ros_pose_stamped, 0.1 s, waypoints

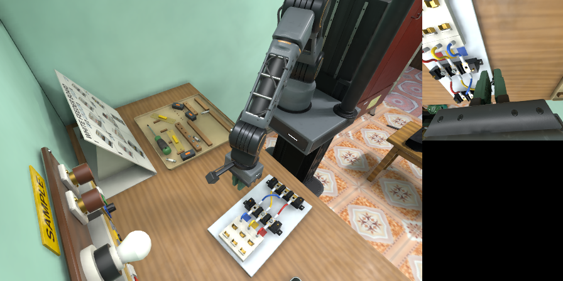R 493 178 898, 0 0 -100, 9 -100 1, 10. Base. Camera 796 447 1484, -41 -56 -72, -81 58 0
pose: {position: {x: 0.4934, y: 0.1781, z: 0.8983}, orientation: {x: 0.999, y: 0.046, z: 0.001, w: 0.003}}
gripper: {position: 0.0099}
base: {forward: 0.0000, left: 0.0000, turn_left: 0.000}

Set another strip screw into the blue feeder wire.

pose: {position: {x: 0.4942, y: 0.2079, z: 0.8977}, orientation: {x: 0.999, y: 0.036, z: 0.002, w: 0.000}}
gripper: {position: 0.0077}
